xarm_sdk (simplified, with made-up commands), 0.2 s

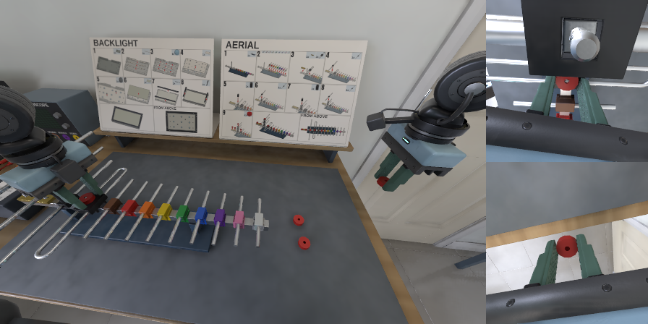R 488 -290 153, 1 0 -100, 100 -1 1, 26. L 400 392 115, 0 0 -100, 98 -19 0, 31. Base. Camera 210 8 429, 74 8 -67, 10 -99 0
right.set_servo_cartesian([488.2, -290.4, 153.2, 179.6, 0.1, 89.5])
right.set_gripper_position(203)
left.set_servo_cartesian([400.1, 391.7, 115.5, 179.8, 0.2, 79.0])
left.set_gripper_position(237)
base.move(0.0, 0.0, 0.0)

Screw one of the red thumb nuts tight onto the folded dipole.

right.set_servo_cartesian([488.9, -289.7, 153.5, 179.7, 0.1, 89.5])
right.set_gripper_position(0)
left.set_servo_cartesian([401.3, 408.9, 116.5, 179.5, 0.2, 79.0])
left.set_gripper_position(229)
